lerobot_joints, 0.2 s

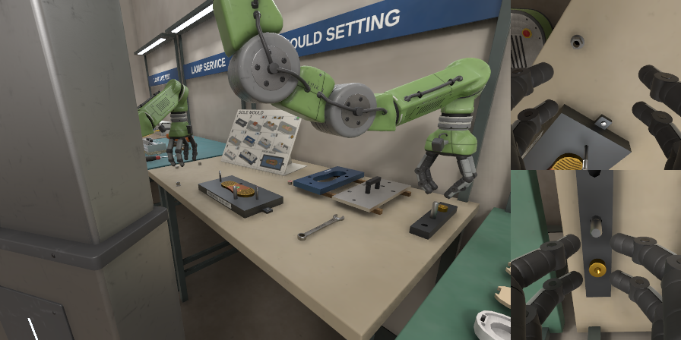R joints 57 13 41 51 131 133 19, 356 -617 92, 0 0 -100, 58 81 0, 24, tips 18 -20 146, 18 20 147, -18 20 146, -18 -20 146. L joints 0 -10 50 75 117 152 -63, 480 198 100, 0 0 -100, 100 2 0, 70, tips 18 43 147, 18 -43 147, -18 -43 147, -18 43 147. Torso joints 764. Base. Camera -314 -347 325, 91 29 -29, 29 -96 -3
{"right_j1.pos": 56.7, "right_j2.pos": 13.2, "right_j3.pos": 41.1, "right_j4.pos": 51.3, "right_j5.pos": 130.6, "right_j6.pos": 133.5, "right_j7.pos": 19.5, "right_grip.pos": 19, "right_thumb_x.pos": 18.5, "right_thumb_y.pos": -20.0, "right_thumb_z.pos": 146.5, "right_index_x.pos": 18.4, "right_index_y.pos": 19.9, "right_index_z.pos": 146.6, "right_middle_x.pos": -18.4, "right_middle_y.pos": 19.9, "right_middle_z.pos": 146.3, "right_ring_x.pos": -18.4, "right_ring_y.pos": -20.5, "right_ring_z.pos": 146.5, "left_j1.pos": 0.4, "left_j2.pos": -10.4, "left_j3.pos": 50.3, "left_j4.pos": 74.5, "left_j5.pos": 117.0, "left_j6.pos": 151.8, "left_j7.pos": -62.7, "left_grip.pos": 56, "left_thumb_x.pos": 18.3, "left_thumb_y.pos": 43.0, "left_thumb_z.pos": 146.8, "left_index_x.pos": 18.4, "left_index_y.pos": -43.4, "left_index_z.pos": 146.7, "left_middle_x.pos": -18.4, "left_middle_y.pos": -42.7, "left_middle_z.pos": 146.6, "left_ring_x.pos": -18.4, "left_ring_y.pos": 42.8, "left_ring_z.pos": 146.8, "t1.pos": 763.7, "forward.pos": 0.0, "left.pos": 0.0, "turn_left.pos": 0.0}

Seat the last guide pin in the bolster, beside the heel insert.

{"right_j1.pos": 56.5, "right_j2.pos": 13.5, "right_j3.pos": 37.8, "right_j4.pos": 52.0, "right_j5.pos": 133.1, "right_j6.pos": 129.6, "right_j7.pos": 22.2, "right_grip.pos": 19, "right_thumb_x.pos": 18.5, "right_thumb_y.pos": -19.9, "right_thumb_z.pos": 146.5, "right_index_x.pos": 18.4, "right_index_y.pos": 20.4, "right_index_z.pos": 146.7, "right_middle_x.pos": -18.4, "right_middle_y.pos": 20.2, "right_middle_z.pos": 146.3, "right_ring_x.pos": -18.4, "right_ring_y.pos": -20.1, "right_ring_z.pos": 146.3, "left_j1.pos": 0.4, "left_j2.pos": -10.4, "left_j3.pos": 50.3, "left_j4.pos": 74.5, "left_j5.pos": 117.0, "left_j6.pos": 151.8, "left_j7.pos": -62.7, "left_grip.pos": 56, "left_thumb_x.pos": 18.3, "left_thumb_y.pos": 42.7, "left_thumb_z.pos": 146.9, "left_index_x.pos": 18.4, "left_index_y.pos": -43.9, "left_index_z.pos": 146.8, "left_middle_x.pos": -18.4, "left_middle_y.pos": -42.6, "left_middle_z.pos": 146.6, "left_ring_x.pos": -18.4, "left_ring_y.pos": 42.1, "left_ring_z.pos": 147.0, "t1.pos": 763.7, "forward.pos": 0.0, "left.pos": 0.0, "turn_left.pos": 0.0}
